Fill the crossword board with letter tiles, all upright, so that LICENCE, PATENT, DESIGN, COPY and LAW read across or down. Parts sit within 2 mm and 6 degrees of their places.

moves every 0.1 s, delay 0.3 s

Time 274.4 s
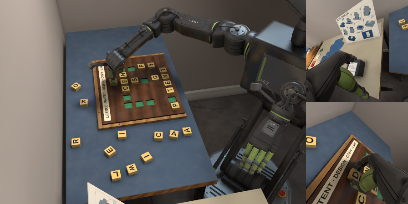C545 R454744526500600502481499598029t515525624i523569625m506569625r490543556l478541551e516677549 L578699390500600500567500574096t515512623i521394624m504394625r487393622l472396602e653656357

R502502500
hold
hold
hold
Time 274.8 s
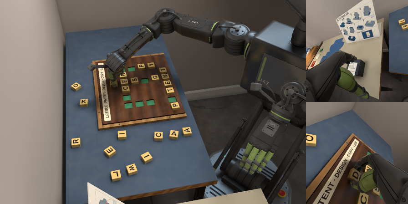C545 R454747526500600502481498598029t515525624i523569625m506569625r490543556l478541551e516678549 L578699390500600500567500574096t515512623i521394624m504394625r487393622l472396602e653656357

R501497500t501512497i500494499m500494498
Rt500504499i500498499m500498499
R501496500t500499500i500501500m500501500
R501495500t500497500i500503500m500503500
R502490499t500495500i500505500m500505500
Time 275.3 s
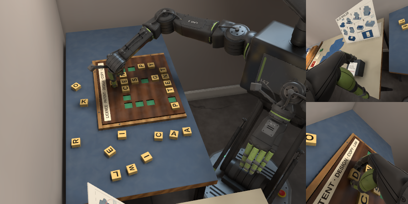C545 R454747526500600502481498598029t515525624i523570625m506570625r490543556l478541551e515678549 L578700390500600500567500574096t515512623i521394624m504394625r487393622l472396602e653656357

R502484497500499500500t500494500i500505500m500505500r500500503l501498502
R503481486500494500500t500496500i500503500m500503500r500499503l500498505
R505481472500489500500r500498507l500499504
R507487454500482500500r500499504l500500506
